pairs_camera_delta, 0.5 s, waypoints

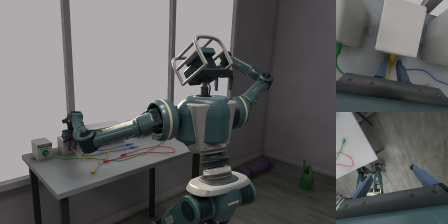R 362 -152 1695, -2 98 21, 86 -9 50, 110. L -541 201 1459, -27 84 47, 75 -13 65, 24. Base. Camera 562, 2 -98 -21

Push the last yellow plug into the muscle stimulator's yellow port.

L: position x=+3 y=-8 z=-4 rotation rx=+0.0 ry=-0.4 rz=+0.4 grip=+6
